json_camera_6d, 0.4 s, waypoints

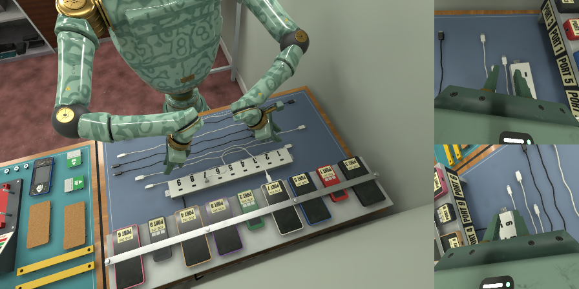R -169 75 760, -41 66 63, -18 -74 65, 29. L 224 -37 833, 68 33 65, -2 90 -43, 32. Base. Camera 832, -1 -47 -88
{"right": {"position": [-0.169, 0.075, 0.760], "rotation": [-0.892, -0.157, -0.423, -0.178, -0.739, 0.650], "gripper": 0.029}, "left": {"position": [0.224, -0.037, 0.833], "rotation": [0.733, -0.280, -0.620, -0.022, 0.901, -0.433], "gripper": 0.032}, "base": [0.000, 0.000, 0.000]}

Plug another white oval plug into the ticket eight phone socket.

{"right": {"position": [-0.221, 0.124, 0.817], "rotation": [-0.643, -0.058, -0.764, -0.440, -0.789, 0.430], "gripper": 0.029}, "left": {"position": [0.249, -0.006, 0.880], "rotation": [0.669, -0.505, -0.546, 0.275, 0.850, -0.449], "gripper": 0.032}, "base": [0.000, 0.000, 0.000]}
